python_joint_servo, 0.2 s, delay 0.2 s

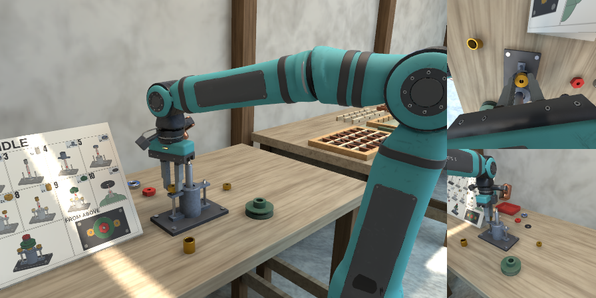R joints -23 -14 116 0 78 85, 474 172 113, 0 0 -100, 88 47 0, 26. Base. Camera -325 541 489, 80 -52 -31, -55 -84 0
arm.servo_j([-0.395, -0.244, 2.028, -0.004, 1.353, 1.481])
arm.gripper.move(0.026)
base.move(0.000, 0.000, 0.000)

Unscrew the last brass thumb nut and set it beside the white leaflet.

arm.servo_j([-0.393, -0.245, 2.027, 0.000, 1.354, 0.370])
arm.gripper.move(0.000)
